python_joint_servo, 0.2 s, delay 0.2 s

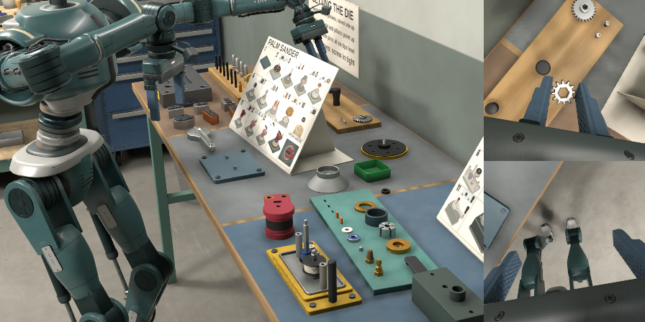R joints 106 41 -87 113 -74 97 -107, 392 -139 263, 0 0 -100, 0 -100 0, 110. L joints 73 73 -66 50 -78 75 -50, 511 620 165, 43 -19 -88, -41 -91 0, 29. Torso joints 443. Base. Camera 1248 -1615 832, -39 84 -39, 92 39 -6
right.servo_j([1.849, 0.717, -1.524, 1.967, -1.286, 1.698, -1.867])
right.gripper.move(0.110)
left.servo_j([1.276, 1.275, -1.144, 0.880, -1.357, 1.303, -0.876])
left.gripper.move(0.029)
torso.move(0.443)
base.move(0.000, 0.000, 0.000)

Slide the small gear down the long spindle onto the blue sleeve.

left.servo_j([1.292, 1.276, -1.140, 0.883, -1.367, 1.320, -0.869])
left.gripper.move(0.000)
